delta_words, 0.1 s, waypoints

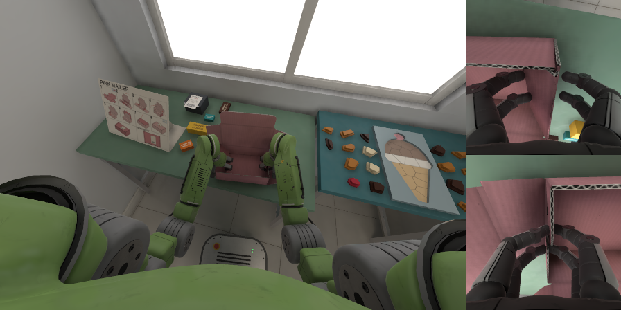R 182 713 379, 1 98 18, -99 -1 11, 0, tips 18 5 140, 18 18 144, -18 13 142, -18 -1 139. L -64 723 390, 10 97 21, -99 8 14, 54, tips 19 35 135, 18 -35 136, -18 -26 130, -18 35 136. Base. Head 6 58. Camera 1557, 0 85 53, 100 0 0

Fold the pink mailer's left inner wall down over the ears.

R down 4 tipnear 1 tipright 1t500513491i500487496m500486494r500513492 L left 6 down 12 near 2 tipaway 2 ccw 1 tipleft 3 close 12t500495497i500507498m500504498r500493498 B500500500 E498500
